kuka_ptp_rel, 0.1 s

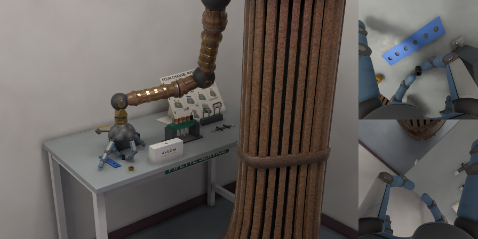R joints 59 -12 -57 120 -11 -113 -32, 471 -204 169, 0 -1 -100, 91 42 0, 32, tips 0 -25 163, 146 0 157, 0 26 163, -146 0 157. L joints -14 30 111 95 -28 -84 123, 265 632 9, 0 -1 -100, 77 64 -1, 29, tips 0 24 163, 146 0 158, 0 -24 162, -145 0 158. Torso joints 589. Base. Camera -1631 800 909, 91 -21 -35, -23 -97 -1

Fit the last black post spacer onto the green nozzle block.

R: GRIP(31.9)
L: PTP_REL {A1 -0.16, A2 0.04, A3 0.31, A4 0.03, A5 0.26, A6 0.20, A7 -0.13}
L: GRIP(28.7)
